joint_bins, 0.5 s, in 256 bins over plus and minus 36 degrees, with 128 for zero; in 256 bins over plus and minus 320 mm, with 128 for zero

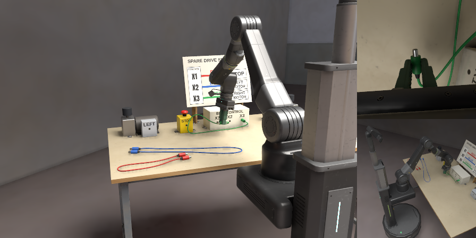R joints -3 48 73 10 60 -102, 620 -4 78, -2 15 -99, 99 16 0, 15. Torso joints 453. Base. Camera -822 598 509, 94 -24 -26, -25 -97 -3

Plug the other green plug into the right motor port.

159 129 125 128 124 168 1 128 128 128 128
